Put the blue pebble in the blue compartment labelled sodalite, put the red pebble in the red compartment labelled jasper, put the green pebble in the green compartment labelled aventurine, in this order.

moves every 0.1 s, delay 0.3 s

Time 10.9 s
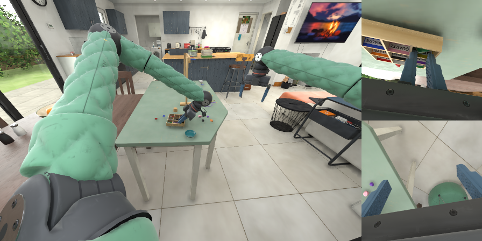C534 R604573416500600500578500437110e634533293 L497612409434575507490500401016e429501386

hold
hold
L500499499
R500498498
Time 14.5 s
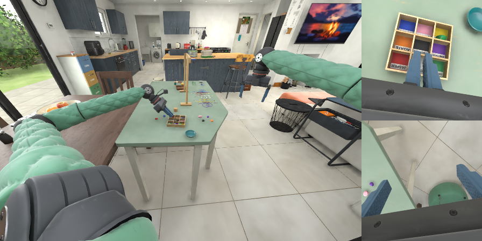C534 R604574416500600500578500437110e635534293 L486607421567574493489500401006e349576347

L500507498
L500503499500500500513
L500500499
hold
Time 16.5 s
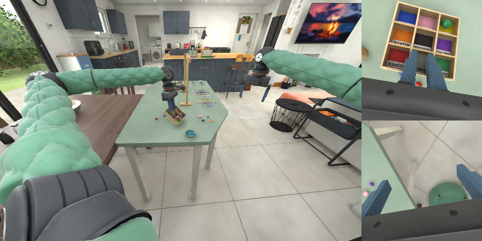C534 R604574416500600500578500437110e634534293 L487593419503600499451501413016e370534368

L499495481519520519500
L498499479519519518500
L497506479519516516500e519484507
L498510479520513515500e523485510
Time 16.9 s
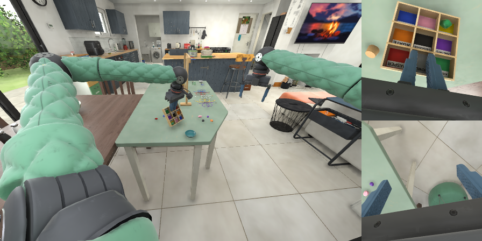C534 R604574416500600500578500437110e634534293 L487590412476593528426501432016e378520370

L501510480519509513500e532481513
L505506483518505511500e541475515
L507502485517502510500
L507500486516500510500e558466515
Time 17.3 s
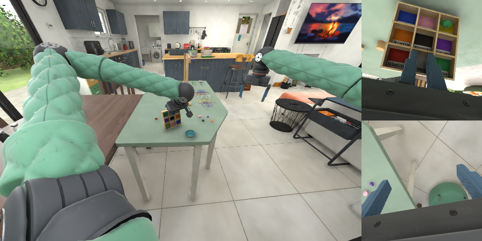C534 R604573416500600500578500437110e634534293 L487594404465574557415500448016e386513373

R500498498 L507500487516500510500e569461513
L507500487515500509500e576460509
L506501488515500509500e579467507
L505501489514499508500e570484508
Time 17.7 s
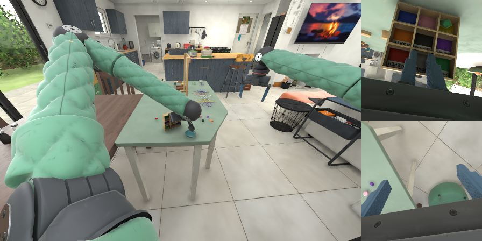C534 R604574416500600500578500437110e634534293 L490596399457552574413500450016e409499378

L505502491512500507500
L503502493509500505500
L501500495505500503500
hold
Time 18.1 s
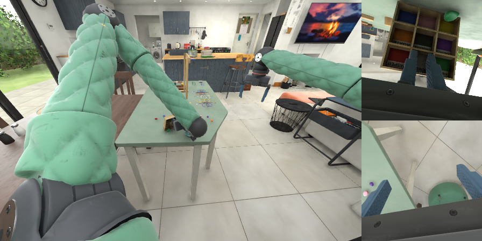C534 R604574416500600500578500437110e633534294 L492597395452531582413500450016e436489381

hold
R500498498
hold
hold
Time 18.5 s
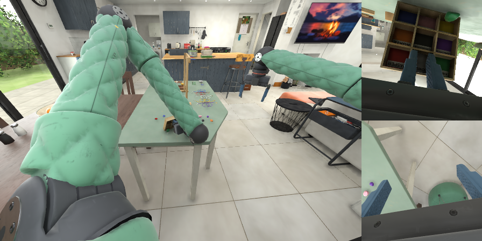C534 R604573416500600500578500437110e634534293 L492597394452526584413500450016e441489382

L496495506496500497500
L493492511490500494500
L490489513486500492500
L491488512485500491500
L493487513484499490500
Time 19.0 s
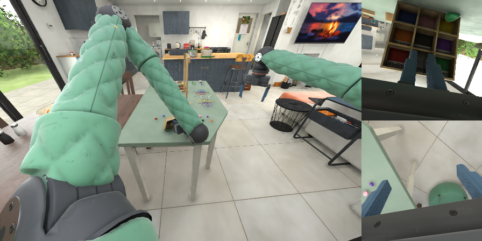C534 R603574416500600500578500437110e633534293 L491596395452531582414500450016e431488380

L495487514483497489500e442518487
L497488516481494488500e448525491
L499489518478491485500e455528493
L501492519477488483500e465530497
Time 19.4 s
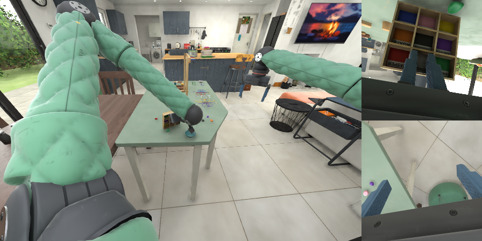C534 R604573416500600500578500437110e634534294 L488592402457555572414500449016e405491373

R501498498 L502495519477486482500
L501499519478483480500
L501502518479481477500
L499505516481480476500
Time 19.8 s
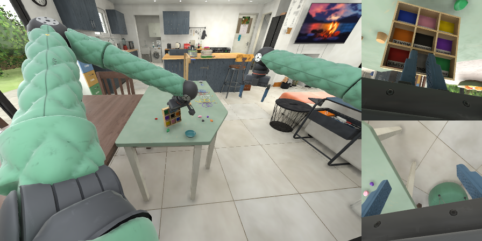C534 R604574416500600500578500437110e634534293 L488589409464583544423500437016e387504370

R499498499 L497507513484481477500
L496508509486483478500
L497509505489485479500
L498510504490485479500
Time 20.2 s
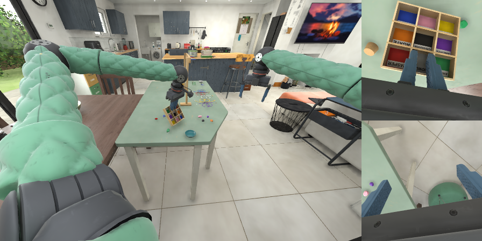C534 R604574416500600500578500437110e634534293 L488591417488599509443500418016e375521368

L498511503491486480500
R500499498 L498511501493488481500
L499511499495488482500
L499511499496489483500
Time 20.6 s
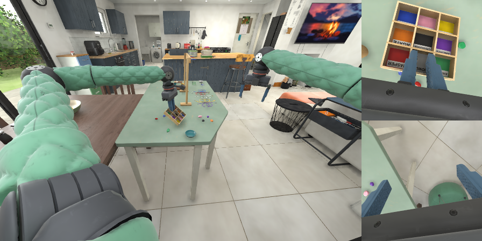C534 R604574416500600500578500437110e634534293 L487596420519598493464500407016e363541363

L499512498497490483500
L499515498497491484500
L499518498497493485500e488538482
L500518498498495487500e493529486
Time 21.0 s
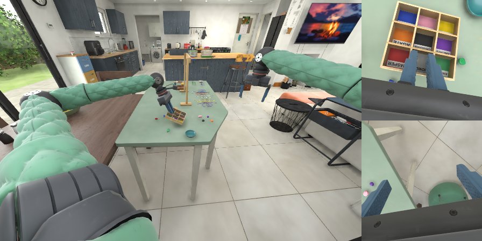C534 R604574416500600500578500437110e635534293 L486601421545589491480500402016e355564356

L500519497499497489500e495524488
L500513498500498493500e498512494
L499509498500499497500
L500503499500500498500
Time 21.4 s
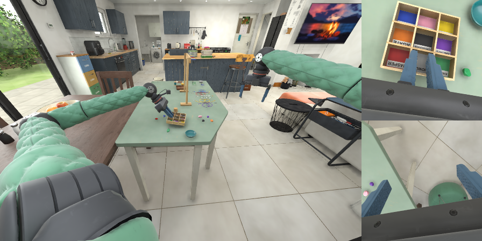C534 R604574416500600500578500437110e635534293 L486610420563578493489500401016e351581348

L500500498500501499492
hold
hold
hold
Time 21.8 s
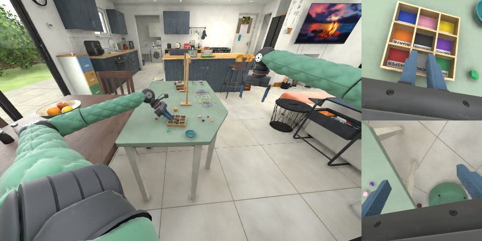C534 R604574416500600500578500437110e635534293 L486613421567574494490500400016e350584346

hold
hold
L500498499
hold
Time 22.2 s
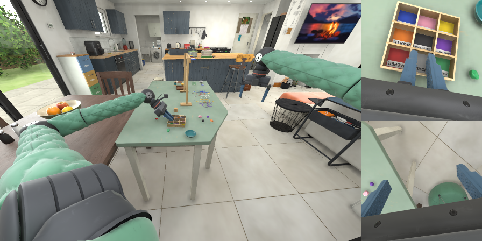C534 R604574416500600500578500437110e635534293 L486613420567574493490500401006e350583346

L500496498
L500491498
L499485499500498501528
L496483503500491507500
L493484508500483514500
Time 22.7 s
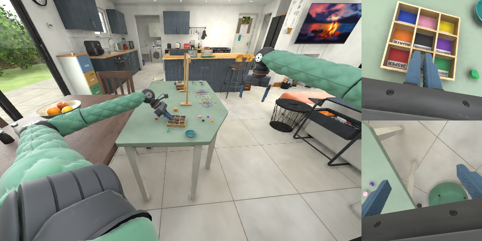C534 R604574416500600500578500437110e635534293 L486612420567574493490500401006e350583346

L489488513499478519500
L485492517497474521500
L481497519495472522500
L480499519493472522500
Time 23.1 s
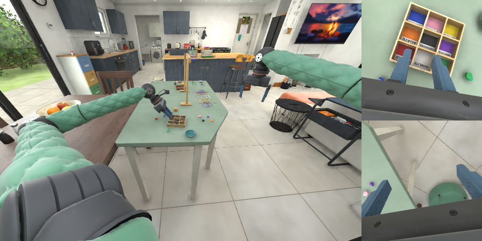C534 R604574416500600500578500437110e635534293 L483607424553584505511500401034e351576349

L480501518491472520500
L481502516490473519500
L483504513489475517500
L487505509489479514500e529455523
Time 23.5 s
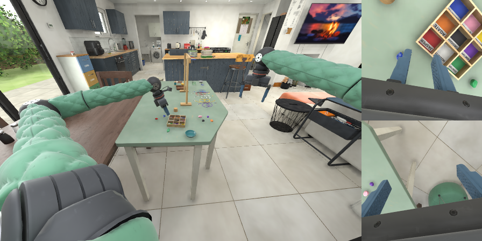C534 R604574416500600500578500437110e635534293 L475607432522597511549499413034e357558358

L492503504493487508500
hold
hold
hold
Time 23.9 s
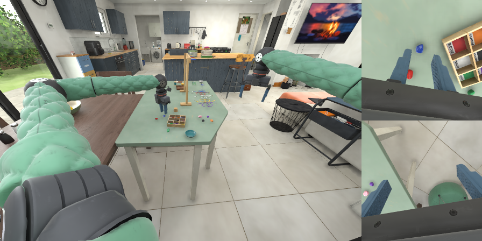C534 R604574416500600500578500437110e634534293 L470609437500600500573500431034e365543365

hold
hold
L501506499500494500500
L501513500500489500500
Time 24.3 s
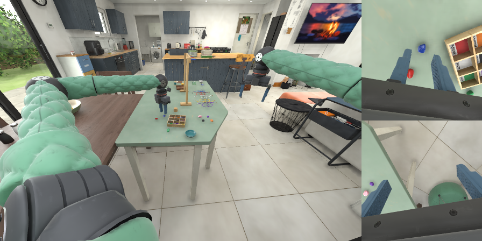C534 R604573416500600500578500437110e635534293 L470609437500600500573500432034e365543365

L500516499500492500500
L500514499500497500500
L500509498
L500504498
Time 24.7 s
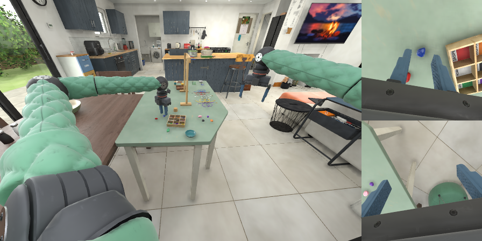C534 R604574416500600500578500437110e634534293 L470614437500600500580500440034e366542366

L499501498
L499499499
L500498499
L500498499500500500497
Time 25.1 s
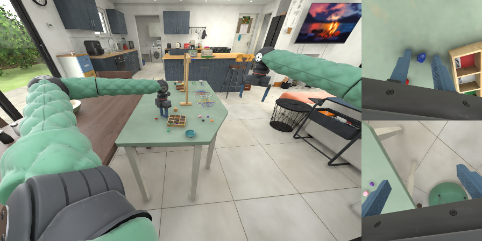C534 R604573416500600500578500437110e635534293 L470618437500600500580500440034e366542366

hold
hold
L500498498500500500497
hold
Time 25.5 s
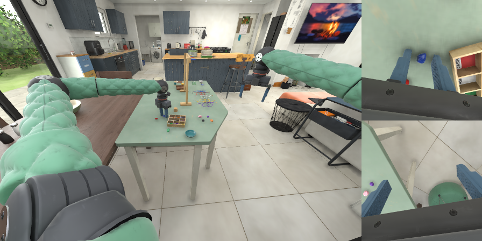C534 R604574416500600500578500437110e635534293 L470618437500600500580500440031e366542366

L500498498500500500497
hold
L500498499500500500497
hold
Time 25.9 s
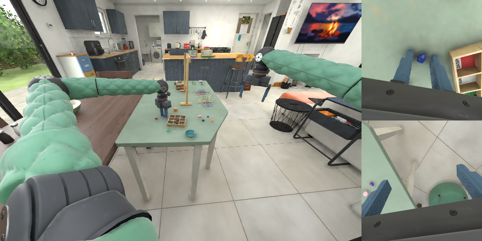C534 R604574416500600500578500437110e635534293 L470618437500600500580500440025e366542366

L500498499500500500497
L499498498
L499498498501500500497
hold
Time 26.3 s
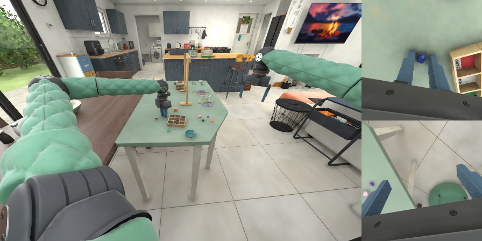C534 R604574416500600500578500437110e635534293 L470618437500600500580500440019e366542366

L500498498500500500497
hold
L500498499500500500497
hold
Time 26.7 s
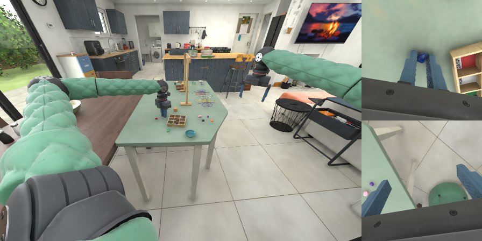C534 R604573416500600500578500437110e635534293 L470618437500600500580500440014e366542366

hold
L500497498
L500491498
L501484498
L511477496
L523474492
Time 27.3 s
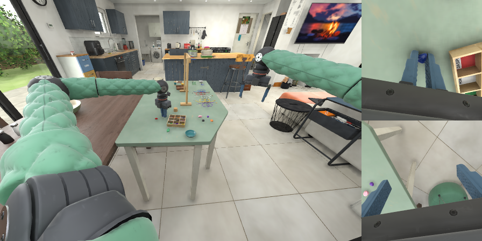C534 R604574416500600500578500437110e635534293 L470617437500600500580500440013e366542366

L535478489e530467518
L543486486e537465521
L549493485e543465523
L548497485e544469522
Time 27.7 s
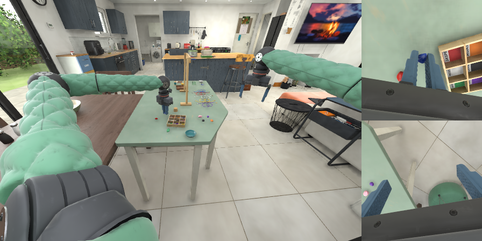C534 R604573416500600500578500437110e635534293 L476609435500600500580500440013e371534369

L544503486e543477521
L536507488
L521507492
hold
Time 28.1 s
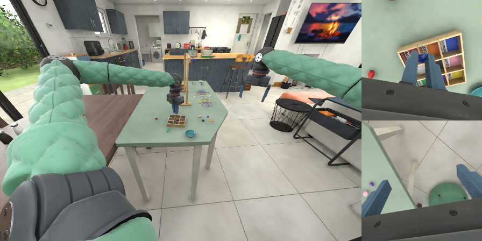C534 R604574416500600500578500437110e634534293 L496607430500600500580501440013e386522376

hold
hold
hold
L501498499
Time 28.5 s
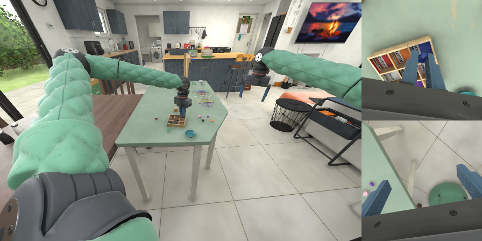C534 R604574416500600500578500437110e634534293 L503610428500600500580500440013e391520378

L501497499
L501497499
R500498498
hold
